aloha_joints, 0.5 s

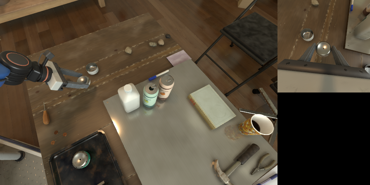R joints -94 20 114 127 -29 86, 328 673 67, 36 44 -82, 78 -63 0, 68. Camera 702 411 652, -12 42 -90, 96 28 0
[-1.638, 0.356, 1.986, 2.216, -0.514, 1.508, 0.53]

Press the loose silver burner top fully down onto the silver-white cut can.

[-1.638, 0.444, 1.809, 2.421, -0.609, 1.343, 0.48]
